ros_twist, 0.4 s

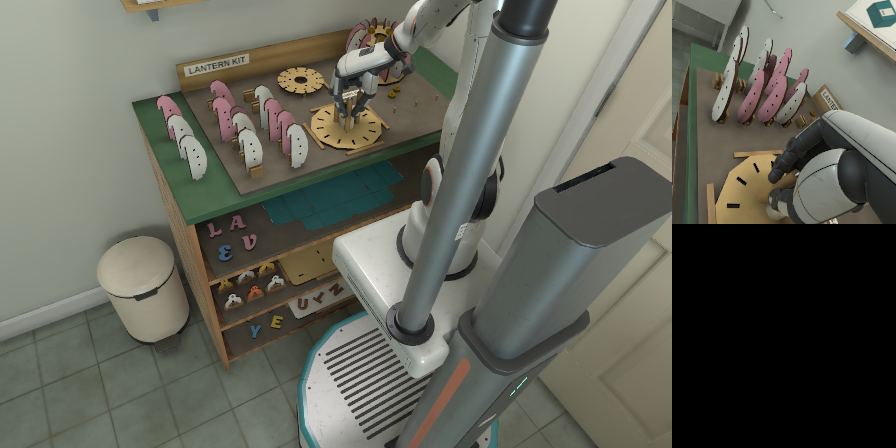R 533 -66 959, 4 5 -100, 66 75 6, 4, tips 21 54 177, 34 78 178, 8 80 178, -14 61 80, -31 60 72. Base. Camera -336 526 1699, 55 -37 -75, -49 -87 7

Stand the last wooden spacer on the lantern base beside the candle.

twist: {linear: {x: 0.000, y: 0.001, z: 0.000}, angular: {x: 0.00, y: 0.00, z: 0.00}}
gripper: {position: 0.009}
thumb: {thumb_x: -0.002, thumb_y: -0.019, thumb_z: 0.004}
index: {index_x: 0.002, index_y: 0.014, index_z: 0.003}
middle: {middle_x: 0.000, middle_y: 0.013, middle_z: 0.004}
ring: {ring_x: 0.000, ring_y: 0.000, ring_z: 0.000}
little: {little_x: 0.000, little_y: 0.000, little_z: 0.000}
cmd_vel: {linear: {x: 0.000, y: 0.000}, angular: {z: 0.000}}
